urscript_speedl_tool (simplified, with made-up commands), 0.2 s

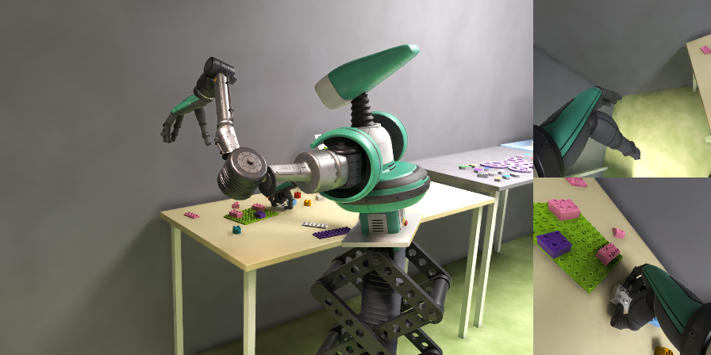R 73 676 2115, 0 100 1, -85 -1 53, 18, tips 17 23 107, 17 69 107, 6 43 74, -10 40 66, -21 39 59. L -211 264 1448, 0 100 0, 91 0 -40, 96, tips 15 12 123, 21 -106 124, 4 -106 125, -13 -107 122, -28 -104 102. Base. Camera 1428, 0 25 97, 100 -2 0

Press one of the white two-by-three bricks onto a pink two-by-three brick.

right: speedl(in_tool([0.001, 0.000, -0.014, 0.00, 0.00, 0.00]), a=5)
right: rq_move(216)
right: set_thumb([0.002, 0.015, -0.003])
right: set_index([0.000, -0.015, 0.000])
right: set_middle([0.000, 0.000, 0.000])
right: set_ring([0.000, 0.000, 0.000])
right: set_little([0.000, 0.000, 0.000])
left: speedl(in_tool([0.000, 0.000, 0.000, 0.00, 0.00, 0.00]), a=5)
left: rq_move(0)
left: set_thumb([0.000, 0.000, 0.000])
left: set_index([0.000, 0.000, 0.000])
left: set_middle([0.000, 0.000, 0.000])
left: set_ring([0.000, 0.000, 0.000])
left: set_little([0.000, 0.000, 0.000])
set_base([0.000, 0.000, 0.00])
